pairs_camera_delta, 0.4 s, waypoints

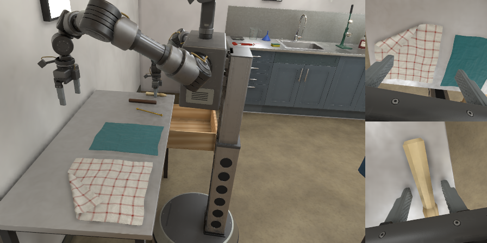R -202 -207 2062, -5 88 48, 9 -47 88, 53. L -450 -102 1085, -5 88 48, 13 -47 87, 110. Base. Camera 1631, 5 -88 -48

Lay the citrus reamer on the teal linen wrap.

R: position x=-1 y=+8 z=+4 rotation rx=+0.1 ry=+0.0 rz=+0.0 | L: position x=+0 y=+0 z=+0 | base forward=+0 left=+0 turn_left=+0.0
